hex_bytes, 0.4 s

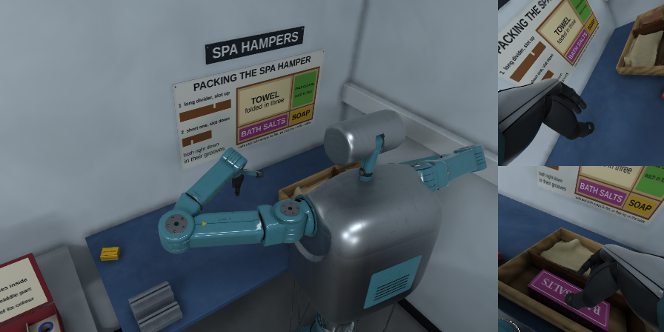R 457 1084 1212, -35 91 -24, -56 0 83, 28, tips 15 14 124, 16 71 124, 6 44 72. L -24 867 1017, 0 100 0, 6 -1 -100, 30, tips 15 -24 124, 21 -69 125, 4 -69 125. Base. Camera 1200, 1 60 80, 100 -2 0

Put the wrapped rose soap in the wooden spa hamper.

82B7FB7A28008008009797F872780E7E892982E8017FF81D800800800800800800AF0800800800800800800800800800800800800
